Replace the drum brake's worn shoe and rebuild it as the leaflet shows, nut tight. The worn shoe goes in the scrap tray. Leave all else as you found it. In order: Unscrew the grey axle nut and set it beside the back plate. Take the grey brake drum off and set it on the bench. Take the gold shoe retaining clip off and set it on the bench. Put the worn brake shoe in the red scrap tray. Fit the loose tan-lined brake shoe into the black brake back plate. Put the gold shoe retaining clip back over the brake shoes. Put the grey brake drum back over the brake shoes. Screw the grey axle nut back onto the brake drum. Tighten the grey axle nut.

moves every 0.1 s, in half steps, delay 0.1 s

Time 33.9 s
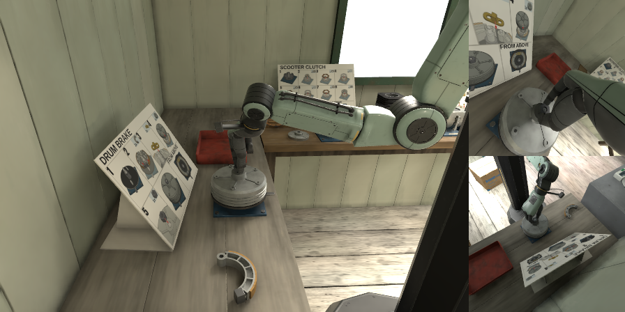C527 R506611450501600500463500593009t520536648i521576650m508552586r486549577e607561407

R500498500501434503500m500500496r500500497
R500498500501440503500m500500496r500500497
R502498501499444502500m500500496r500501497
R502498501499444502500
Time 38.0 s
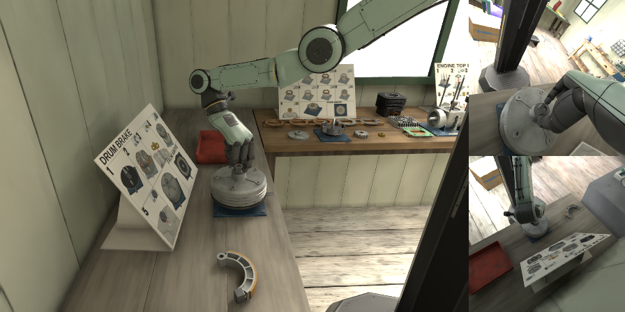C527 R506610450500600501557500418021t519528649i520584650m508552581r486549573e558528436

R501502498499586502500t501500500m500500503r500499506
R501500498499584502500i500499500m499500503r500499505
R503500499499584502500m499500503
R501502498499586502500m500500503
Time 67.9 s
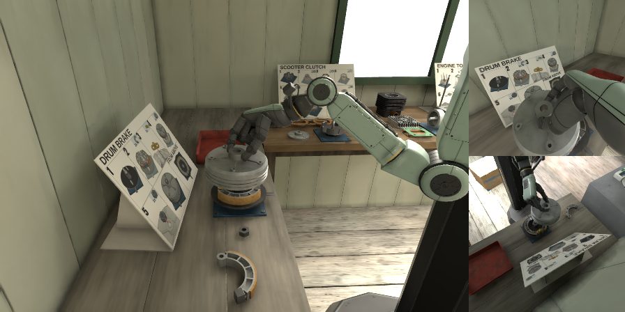C527 R504590427450575456434500575023t518527649i521584650m508554576r486551568e624592403

R457498402500480500500
R453506404499482502500t507527492
R450510405497482501500
R450516405497482501500
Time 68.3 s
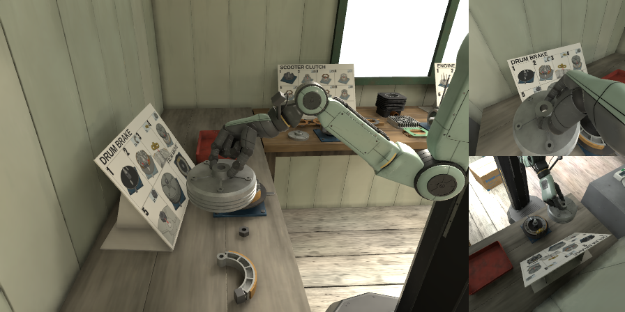C527 R494592405458576450424500565023t520527649i521584650m508554576r486551568e619591404

R449520409499482502500
R448528413499484502500
R447534415499484502500
R447540419499484502500
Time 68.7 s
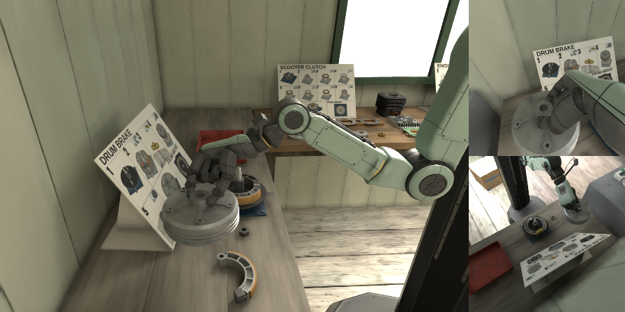C527 R483599385464576445416501555023t521527649i521584650m508554576r486551568e610590402

R444548424499486502500
R445558432498488503500
R448566443498490503500
R453570457499492502500
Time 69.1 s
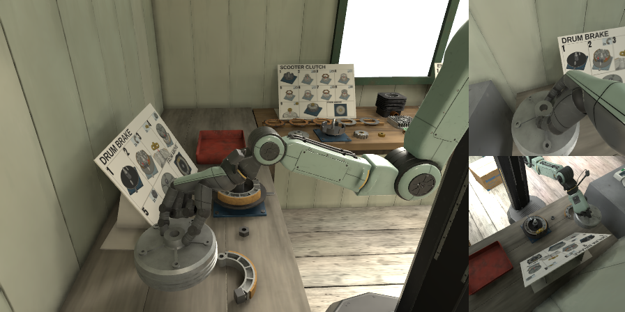C527 R471613369470575441411500546023t521527649i521584650m508554576r486551568e601588400

R461570476
R474560490499498502500
R489538499499500502500
R500518504
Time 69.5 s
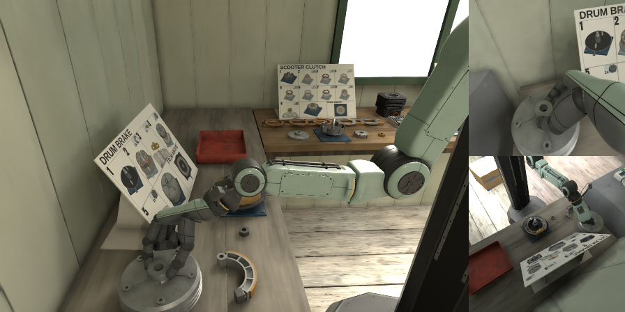C527 R465627365471575440410501544023t521527649i521584650m508554576r486551568e596586398

hold
hold
hold
hold
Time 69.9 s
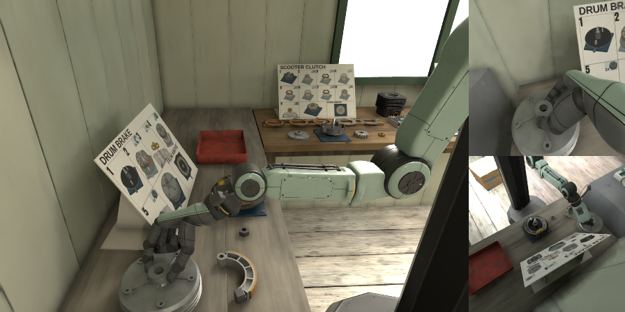C527 R465627365471575440410500544023t521527649i521584650m508554576r486551568e596587398

R500502500t502514497i501486497
Rt500501500i500501500
Rt500501500
Rt501500500i500501500
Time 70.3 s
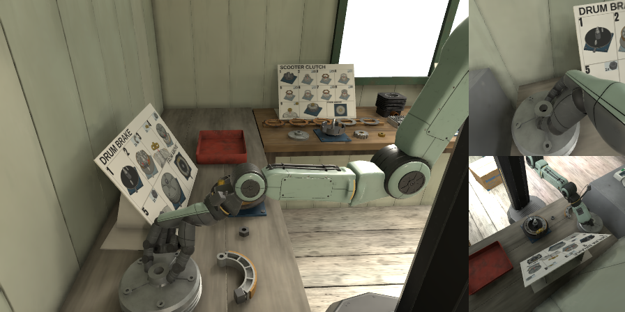C527 R465627365470575440410500544026t521525649i521586650m508554576r486551568e596587398

Rt501500500
R502496501i500501500
R501476503t500496500i500505500m500500501r500500501
R502454508503498499500t499494500i500508500m500499506r500498505
R510448531507494495500t499495500i499505500m500498509r500499506
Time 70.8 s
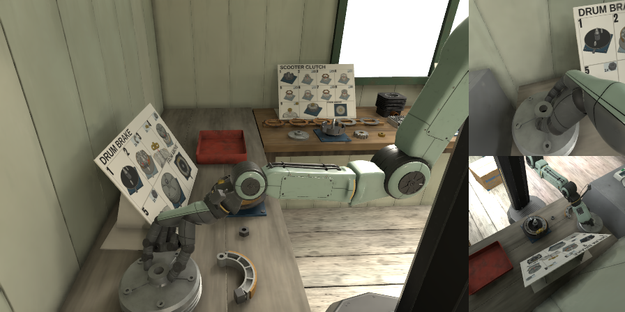C527 R465624365471575441410500544030t521522649i521589650m508554576r486551568e596587399

R519454559513490494500t499498500m500498509r500499506
R526462584518488492500m500500507r500499506
R531470598522484490500t499501500r500499505
R532478601525482489500m499501503r500499504
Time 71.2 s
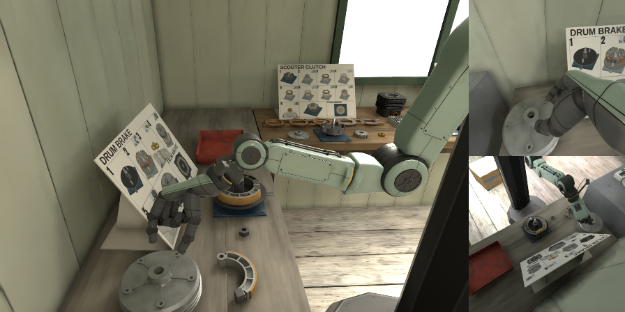C527 R470615380478582448407499538035t520519649i520593650m508552587r487549577e596587403

R532482601527482490500
R534484602526484492500m500500501
R534486602526484492500
R534490602526482492500
